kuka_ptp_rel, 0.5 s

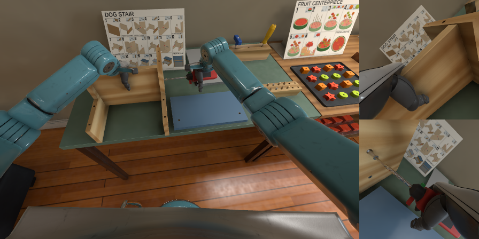R joints 63 1 -40 53 24 -75 24, 640 -73 896, -16 0 -99, 98 14 -16, 5, tips 6 18 125, 20 42 107, 5 34 97. L joints 58 35 -51 91 30 -77 50, 606 226 935, 3 0 -100, -99 -13 -3, 11, tips 15 -23 123, 21 -49 125, 5 -50 125. Torso joints 324. Base. Camera 132 -1 1367, 56 1 -83, 2 -100 0

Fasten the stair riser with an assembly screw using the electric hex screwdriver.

R: GRIP(0.0)
L: GRIP(0.0)
